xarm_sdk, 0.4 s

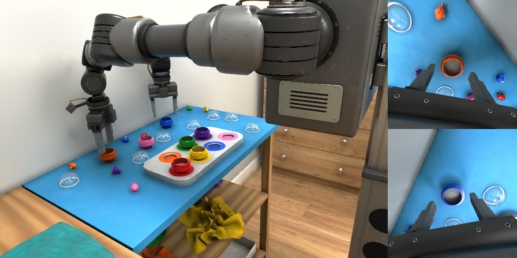R 680 -130 64, 0 0 -100, -71 -71 0, 72. L 668 189 64, 0 -1 -100, 50 -87 1, 72. Base. Camera -100 757 475, 54 -75 -39, -82 -57 -6
right.set_servo_cartesian([679.8, -129.5, 63.7, 180.0, 0.2, -45.0])
right.set_gripper_position(560)
left.set_servo_cartesian([667.7, 188.6, 63.6, 179.7, 0.1, 29.7])
left.set_gripper_position(560)
base.move(0.0, 0.0, 0.0)

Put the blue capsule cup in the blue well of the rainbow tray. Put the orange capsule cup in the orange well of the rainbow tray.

right.set_servo_cartesian([680.3, -130.6, 32.3, 180.0, 0.2, -45.0])
left.set_servo_cartesian([668.3, 189.5, 31.8, 179.7, 0.1, 29.7])
